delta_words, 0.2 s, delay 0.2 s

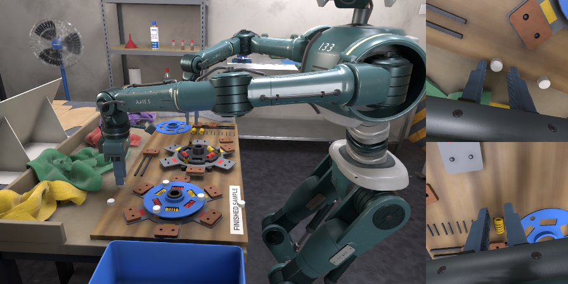R -70 371 1025, -1 100 0, -100 -1 -7, 20. L -238 410 684, -1 100 -1, 12 0 -99, 29. Base. Camera 455, 1 40 91, 100 -2 0

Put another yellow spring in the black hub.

R right 3 down 34 away 56 cw 7 L right 0 B500500500
